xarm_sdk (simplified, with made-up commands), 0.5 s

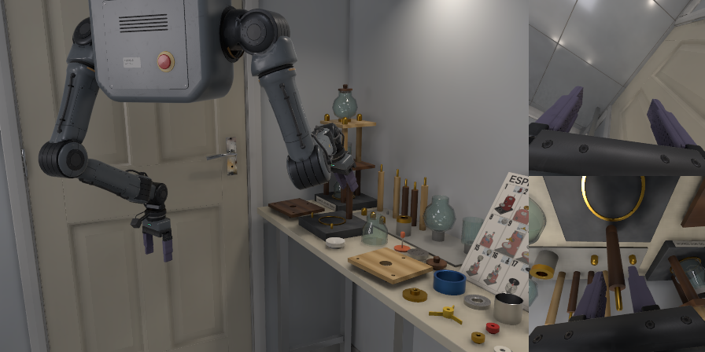R 519 -345 948, 44 -25 -86, 49 87 0, 34. L 200 215 746, 0 0 -100, 34 94 0, 94. Base. Camera -1078 -717 1357, 90 38 -22, 39 -92 -2
right.set_servo_cartesian([519.0, -344.8, 948.2, 179.9, 30.4, 150.4])
right.set_gripper_position(306)
left.set_servo_cartesian([199.9, 214.7, 746.5, 179.9, -0.1, 160.0])
left.set_gripper_position(850)
base.move(0.0, 0.0, 0.0)

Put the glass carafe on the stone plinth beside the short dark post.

right.set_servo_cartesian([482.9, -337.1, 995.7, 180.1, 29.4, 146.1])
right.set_gripper_position(613)
left.set_servo_cartesian([199.7, 214.8, 746.4, 179.9, -0.1, 160.0])
base.move(-0.2, 0.0, 0.0)
